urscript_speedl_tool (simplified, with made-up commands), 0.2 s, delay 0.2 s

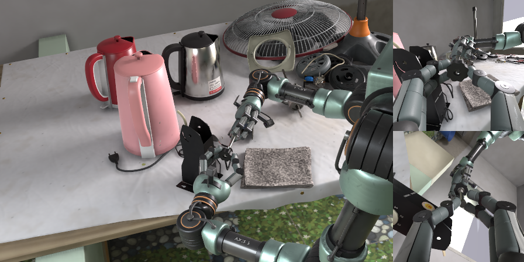R 30 837 1121, -38 11 -92, 55 -77 -32, 7, tips 0 -5 144, 12 22 147, -12 17 146. L 0 839 1043, 36 -13 93, 93 17 -33, 24, tips 0 21 145, 12 -21 146, -12 -20 146. Camera 1004, -5 58 81, 100 9 0

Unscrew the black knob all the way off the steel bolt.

right: speedl(in_tool([0.000, 0.000, 0.000, 0.00, 0.00, 0.00]), a=5)
right: rq_move(255)
right: set_thumb([0.000, 0.000, 0.000])
right: set_index([0.000, 0.000, 0.000])
right: set_middle([0.000, 0.000, 0.000])
left: speedl(in_tool([0.000, -0.002, -0.036, 0.00, 0.00, 0.00]), a=5)
left: rq_move(236)
left: set_thumb([0.000, 0.000, 0.000])
left: set_index([0.000, 0.000, 0.000])
left: set_middle([0.000, 0.000, 0.000])
